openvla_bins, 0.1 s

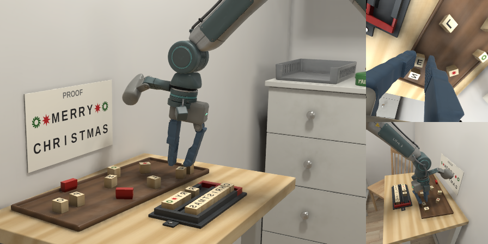R -19 91 1284, -13 97 23, -95 -19 27, 24. Camera 394, 1 -98 -20

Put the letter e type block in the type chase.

128 132 129 128 128 128 67
